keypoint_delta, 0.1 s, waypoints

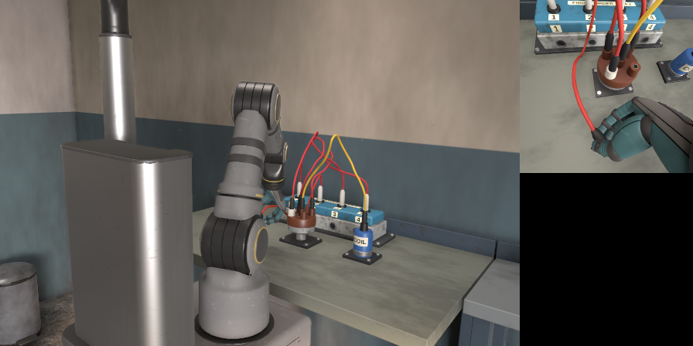R 11 368 1195, -61 76 24, 79 60 13, 8, tips 13 28 104, 17 48 105, 4 49 105. Base. Camera 463, 0 19 98, 100 -1 0

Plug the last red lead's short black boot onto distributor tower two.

R518492500494489506479481509t501517494i499489495m499495498 B500499500
